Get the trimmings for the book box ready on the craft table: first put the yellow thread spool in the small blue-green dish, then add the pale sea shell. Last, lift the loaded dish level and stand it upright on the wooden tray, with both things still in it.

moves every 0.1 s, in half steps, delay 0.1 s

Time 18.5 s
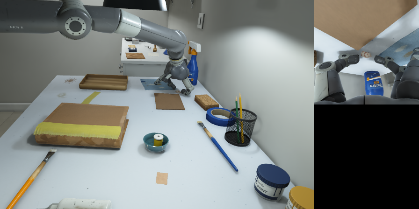C524 R537593507519591537427488567038t500469656i530625657m500531660r470625657e440511435

Rt500497504
Rt500502503m500495500
Rt500503502
Rm500495500
Rt500502502m500495500
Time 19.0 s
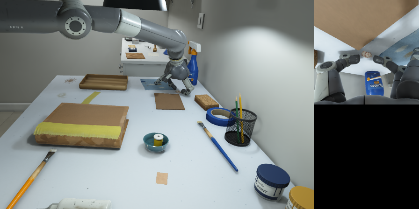C524 R538593507519591536427488567031t500472656i530625657m500526660r470625657e440511435

Rm500495500
Rt500502502m500495500
Rt500503501m500495500
Rt500503501m500495500
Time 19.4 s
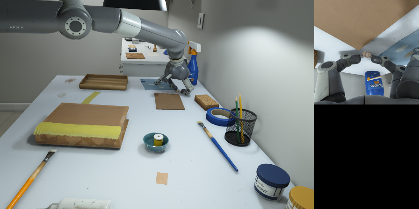C524 R538593507519591536427488567023t500474657i530625657m500520660r470625657e440511435

Rt500503501m500495500
Rt500498501m500499499
Rt500500501i500497502m500497498r500497502
Ri500495504r500493506
Rt500500501i500493506r500492506
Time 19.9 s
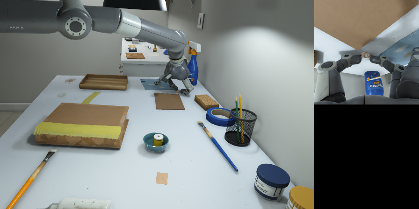C524 R538593507519591537427488567020t500475656i530622659m500518660r470622659e440511435

Ri500493505r500493505
Ri500492506r500493505
Ri500494504
hold
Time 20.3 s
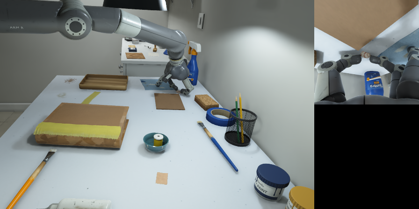C524 R537593507519591537427488567020t500474656i530614665m500518660r470613666e440511435

Rt500501501i500503498m500497499r500498502
Ri500503498
Ri500503498r500499501
Ri500503498
Ri500503498
Ri500503498
Ri500502498
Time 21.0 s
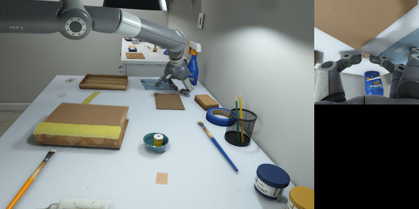C524 R537593507519591537427488567020t500474656i530619662m500518660r470611668e440511435

Ri500501499
Ri500501499
Ri500501499
Ri500501499
Rt500500501
Ri500501499
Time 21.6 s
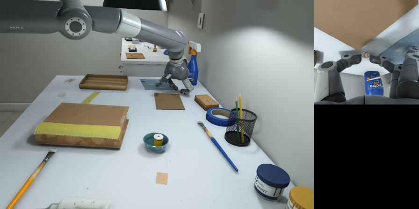C524 R537593507519591537427488567020t500474656i530616664m500518660r470611668e440511435

R496510501i500501499
R496500501
R497486501502500501500t500501500i500501499
R500474500i500501499
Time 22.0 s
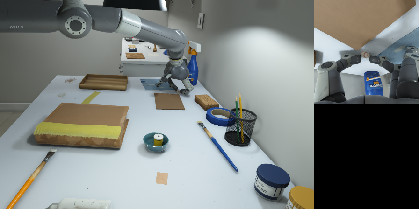C524 R537592508518591537427487567018t500474657i530613667m500516659r470611668e440509435

R501466498504500499500i500501499
R498470499i500501499
R500474500i500501499
R500486500i500501499
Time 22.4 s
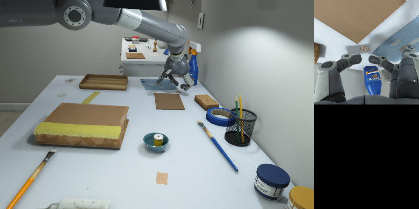C524 R537586508518590539427486567017t500475656i530609669m500515659r470611668e440504433

Ri500501499
Rt500499500i500501499
Ri500501499
Rt500499501i500518486m500508501r500513489
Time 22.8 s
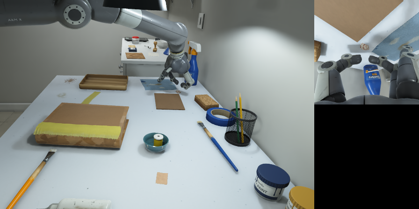C524 R537585507518590539427486567017t500475656i530604673m500515659r470611668e440503433

Rt500493502i500520485m500516501
Rt500493502m500514501r500511491
hold
Ri500505496
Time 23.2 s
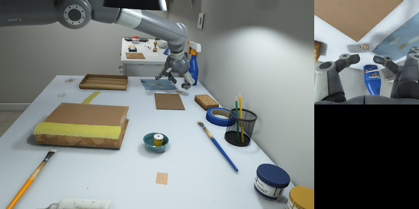C524 R537585507518590539427486567037t500469658i530621660m500530660r470625657e440503433

Rt500499500i500503497
Rt500499500
hold
hold
hold
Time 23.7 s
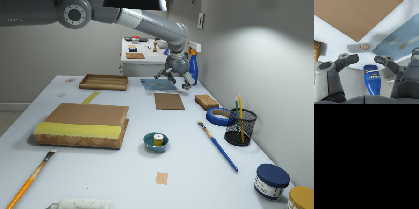C524 R537585507518590539427486567040t500467658i530624657m500530660r470625656e440503433

R498512499
R498526499
R498532499
R500526500
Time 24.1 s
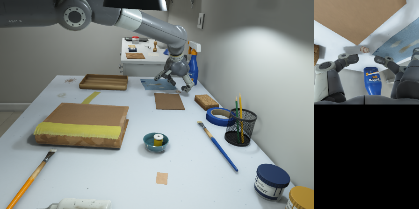C524 R537590507518590539427486567040t500467658i530624657m500530660r470625656e440505433

R499520497
R499516497
R501508498
hold
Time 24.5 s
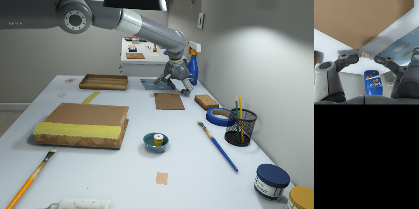C524 R537593507519590539427486567039t500468657i530624657m500530660r470625656e441507433

hold
R498506499t500504501m500496500
Rt500505501m500495500
Rm500495500
Rm500495500
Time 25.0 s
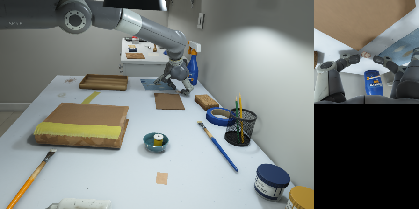C524 R537593507519590539427487567032t500472657i530624657m500527660r470625656e441506433

Rt500502500m500495500
Rt500502500m500495500
Rt500503500m500495500
Rt500503501m500495500
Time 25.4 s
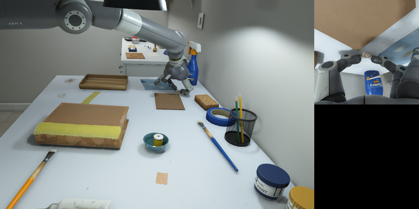C524 R537593507519590539427487567022t500474657i530624657m500520660r470625656e441507433

Rt500503501m500495500
Rt500504501m500495500
Rt500499500m500499499
Ri500498502m500498498r500497503
Rt500499499i500496504r500495504
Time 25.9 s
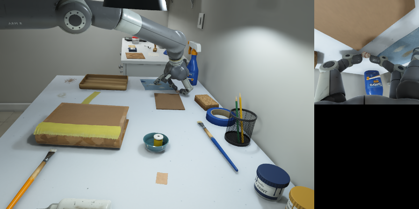C524 R537593507519590539427486567018t500476658i530624657m500518660r470625657e441507433

Ri500495504r500495504
Ri500497502m500499500r500496503
hold
Rt500500501i500499501
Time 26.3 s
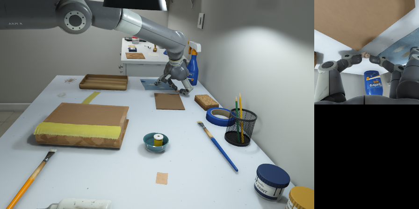C524 R537593507518590539427486567018t500476657i530619661m500517660r470620661e441507433

R499504502502502501500
R502504505499514502500
R506504508499530504500
R504504512499536504500
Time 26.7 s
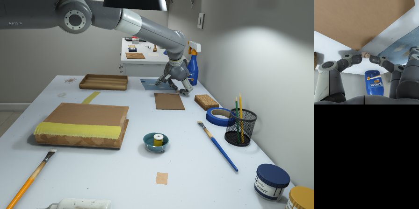C524 R537593507521591537432486572018t500476657i530619662m500517660r470619662e440506434

R501506509498538506500
R497506508496538505500t500501500m500498499r500499501
R494506506496538505500
R492506506498538506500t500501501
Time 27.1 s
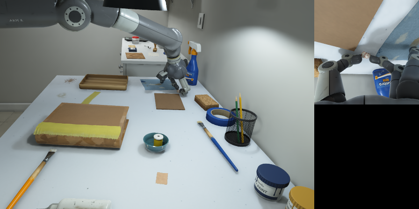C524 R538593509527592529456485588018t500476657i530618662m500517660r470618662e437505440

R490506503498538506500
R487506502498538506500
R483506500500538506500
R481506500500538506500
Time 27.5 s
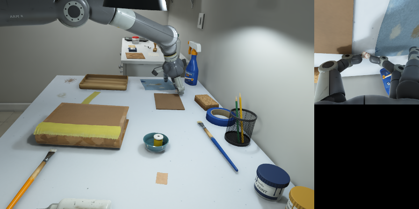C524 R536593509530593520480485597018t500476657i530618662m500517660r470618662e435504444

R481506500500538506500
R481506500502538507500
R482508498502538507500
R484508497501536509500
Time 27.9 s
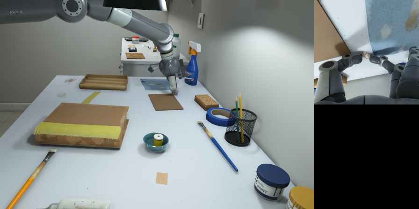C524 R532593508530595512512484598018t500477657i530618662m500518660r470618662e432501449

R484508498501538509500
R484508498502538507500
R482508498502538507500
R482508496504538508500
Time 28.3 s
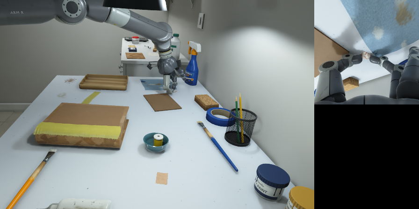C524 R530593508528596506536484592018t500477657i530618662m500518660r470618662e431504451

R484508497504538506500
R484508497504538506500
R486508497504536506500
R486508497506536508500
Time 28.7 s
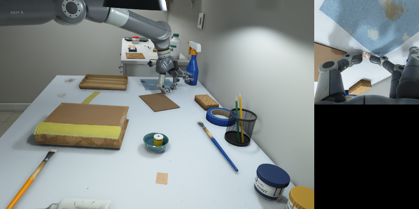C524 R526593507524597501564483575017t500477657i530618662m500518660r470618662e429506452

R485508495507538509500
R483508494508538507500
R481508493509536505500
R479508495511536506500
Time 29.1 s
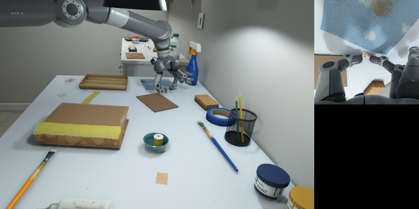C524 R524593506520598500581484556017t500477657i530618662m500518660r470618662e430506452

R473508493512534508500
R462508493510528508500
R448508490507520505500
R437508493502510505500
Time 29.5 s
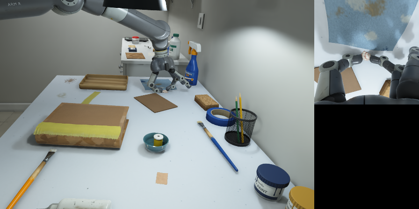C524 R519593504516599504593484534017t500477657i530618662m500518660r470618662e428495452

R432508493500504506500
R434508490498500506500
R433508485499500504500
R436508478499504504500
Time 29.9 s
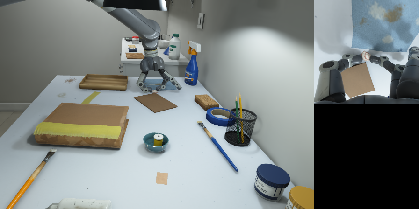C524 R505593503514599504595486529017t500477657i530618662m500518659r470618662e422479452

R441508469499510504500
R446508460499518504500
R448508456499524504500
R449510457499528502500
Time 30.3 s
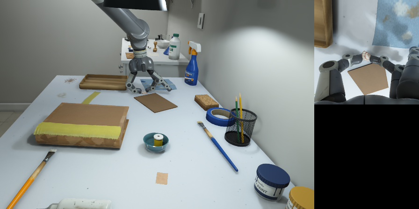C524 R493593496513599503597487522018t500477657i530618662m500518659r470618662e416468451

R452510456499528502500
R453508454499526504500
R458508456499524504500
R465508460497520503500
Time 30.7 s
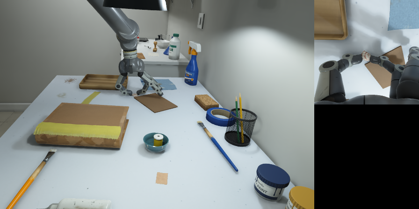C524 R483594487512599501599487502018t500477657i530618662m500518659r470618662e410459450

R469508468497518501500
R475508474499514502500
R482508479499510502500
R489508488
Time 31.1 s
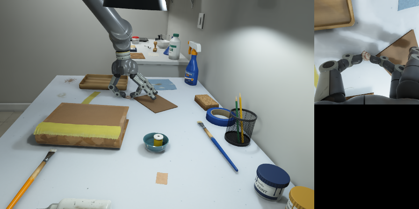C524 R477594480512599499599488488018t500477657i530618662m500518659r470618662e406454449

hold
hold
hold
R499508497500500506500
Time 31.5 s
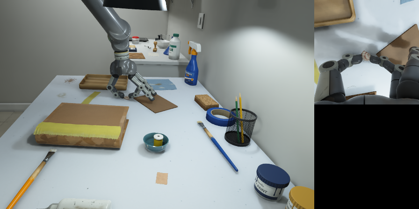C524 R476594479512599499598488487018t500477657i530618662m500518659r470618662e406454449

R499508497500500511500
R499508497500500511500
R498508499501500509500
R498508499502500507500
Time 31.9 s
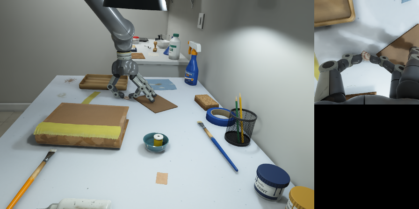C524 R476594479505600499599495487018t500476658i530618662m500518659r470618662e409456448

R500508500500500506500
R506508502499502504500
R513508507499506502500
R520508509500510500500
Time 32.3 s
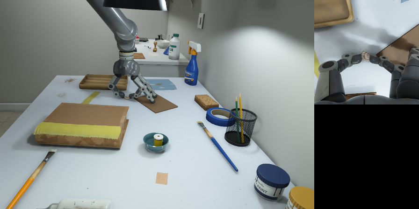C524 R478594479503600499599497485018t500475658i530618662m500517659r470618662e411457448

R528508512500512500500
R533508516500514500500
R536508519501516503500
R535508521501516503500
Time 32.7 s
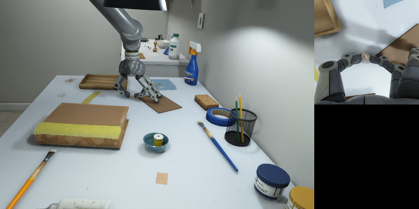C524 R484594482503600499597497475019t500475658i530618662m500517659r470618662e414462450

R534508523500518500500
R531508528500520500500
R530508530500522500500
R527508531500522500500
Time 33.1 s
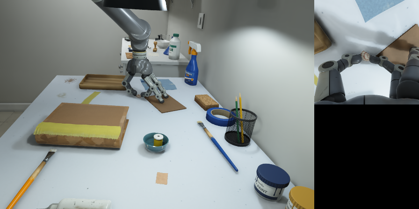C524 R491594487503600499593497462019t500475658i530618662m500517659r470618662e415468452

R525508530500522500500
R523508531502522501500
R519508530502520501500
R513508524500516500500
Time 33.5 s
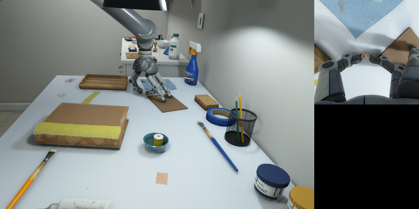C524 R497594494503600498584497446019t500475658i530618662m500517659r470618662e417477456

R508508520500512500500
R504508512
hold
hold
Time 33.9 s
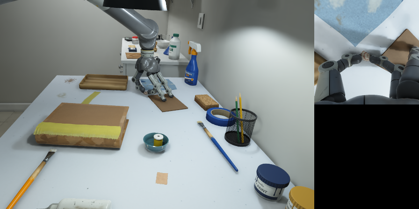C524 R498594496503600498581497441019t500475658i530618662m500517659r470618662e418480458

R499508502497500497500
R499506502494500494500
R497506501494500492500
R497506501494498492500
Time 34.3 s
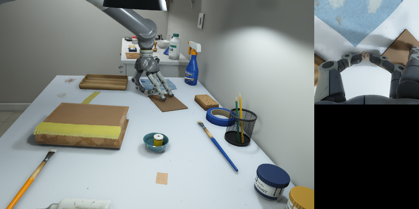C524 R498594497507600495581492442019t500475658i530618662m500518660r470618662e415479460

R497506503495484496500
R495506502498470499500
R493506502500466500500
R493506502500464500500
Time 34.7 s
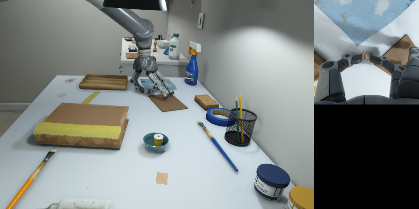C524 R497594497510599496590489457019t500476658i530618662m500518660r470618662e414477459

R494506500500464500500
R492506497500464500500
R491506497500464500500
R489506494500464500500
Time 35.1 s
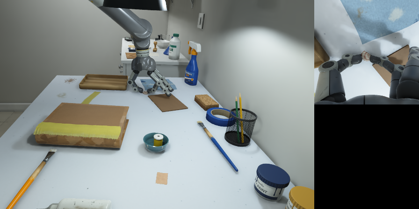C524 R496594497511599499598489483019t500476658i530618662m500518660r470618662e415473457

R488506492499464502500
R488506487499464502500
R484506486500464500500
R478506479500464500500
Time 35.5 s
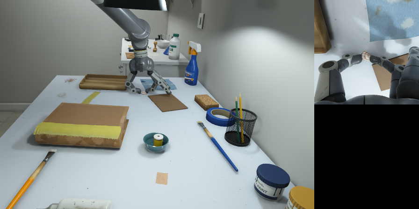C524 R494594495511599501599489510019t500476658i530618662m500518660r470618662e416469452

R471506473500464500500
R463506466500464500500
R454506461499468502500
R448506454497474501500
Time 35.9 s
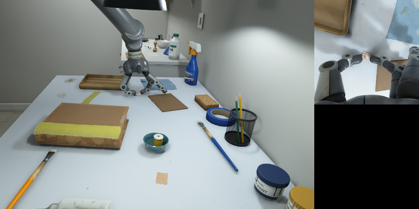C524 R486594488511599504593488535019t500476657i530618662m500518660r470618662e415460446

R446506454497476501500
R444506455499480502500
R444506455499482502500
R444506455499482502500
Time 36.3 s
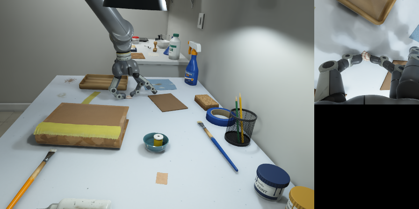C524 R475594479510599506586488550019t500476657i530618662m500518660r470618662e412452439

R446506454499482502500
R447506452499484502500
R450506455499486502500
R455506459499486502500
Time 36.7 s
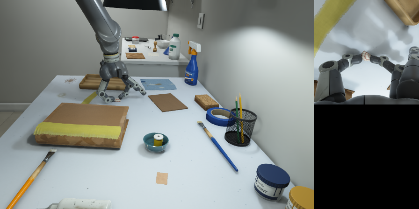C524 R465594470509599507580488559019t500477657i530618662m500518660r470618662e410446434

R462506463499488502500
R469506468499490502500
R476506472499490502500
R482506479500492500500
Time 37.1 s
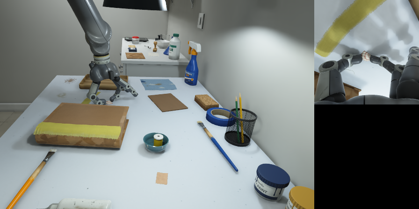C524 R458594463509599507575489566019t500477657i530618662m500518660r470618662e408442429

hold
R495506496
hold
hold
R493506491499492502500t500501500i500498501m500496500r500498501
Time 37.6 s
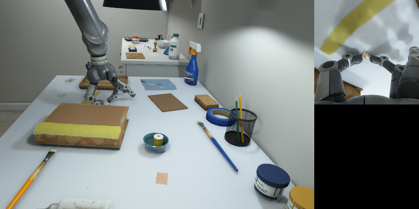C524 R457594461509599508573488567019t500477657i530618662m500519660r470618662e408441427

R485506482499486502500i500497502m500496499r500496503
R481506476500484500500i500495503r500496503
R478506473500482500500i500495503r500496503
R476506471500486500500i500496503r500496503
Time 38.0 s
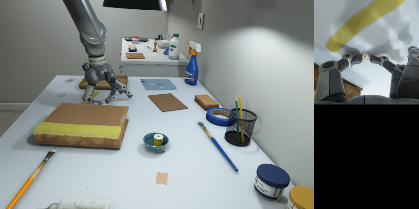C524 R454594458508599509566488575019t500477657i530614665m500519660r470614665e408439423

R478506467
R478506467499504502500
R477506469499514502500
R480506472499524502500
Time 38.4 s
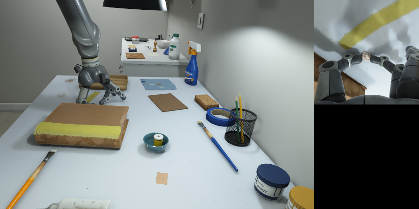C524 R450594452508599509563488577018t500477657i530611667m500519660r470611667e407437420

R483506475499532502500
R488506479500534500500
R488506481500534500500
R490506482499534502500
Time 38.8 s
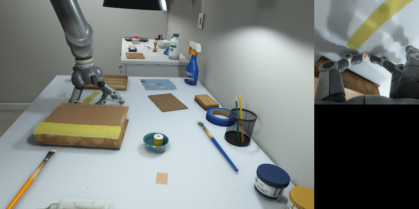C524 R447594447509599507578488561019t500477657i530611667m500519660r470611668e404436421

R490506482499534502500
R491506484498534499500
R491506482498536499500
R490506482499536502500
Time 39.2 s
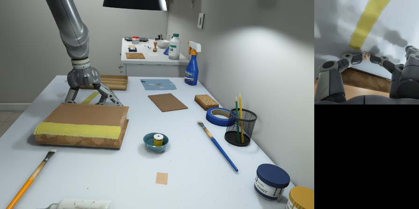C524 R445594443511599505591488539019t500477657i530611667m500519660r470611668e401435424

R486506480499534502500
R477506481500524500500
R469506487500512500500
R463506489500502500500
